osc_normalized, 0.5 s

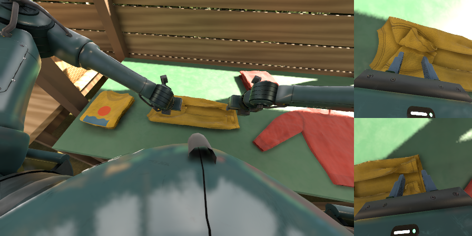R 491 -199 55, 49 -1 -87, -2 -100 0, 44. L 465 95 49, 55 -1 -83, -2 -100 0, 48. Base. Head 9 54. Camera 101 11 474, 58 9 -81, 15 -99 0

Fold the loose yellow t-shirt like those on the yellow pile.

[-0.077, -0.007, 0.209, -0.006, 0.342, 0.008, 0.20, -0.054, 0.064, 0.220, 0.016, 0.385, 0.009, 0.13, 0.000, 0.000, 0.000, 0.000, 0.000]
